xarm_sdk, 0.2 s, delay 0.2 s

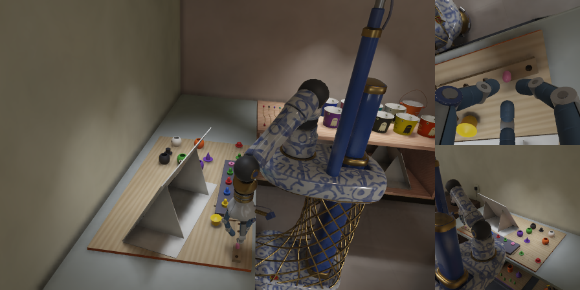R 290 491 82, 0 0 -100, 74 67 0, 23, tips 0 -20 146, 17 10 146, -17 10 146. Base. Camera 309 1219 787, 8 -88 -47, -99 -12 6
arm.set_servo_cartesian([290.1, 490.9, 82.2, -179.9, 0.0, 132.4])
arm.set_gripper_position(140)
arm.move_thumb(0.0, -19.7, 146.3)
arm.move_index(16.8, 10.2, 146.2)
arm.move_middle(-17.2, 9.7, 146.3)
base.move(0.0, 0.0, 0.0)

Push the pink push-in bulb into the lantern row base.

arm.set_servo_cartesian([289.7, 489.6, 60.5, -180.0, 0.0, 132.4])
arm.move_thumb(0.0, -19.5, 146.2)
arm.move_index(16.8, 9.8, 146.1)
arm.move_middle(-16.8, 9.6, 146.2)
base.move(0.1, 0.0, 0.0)
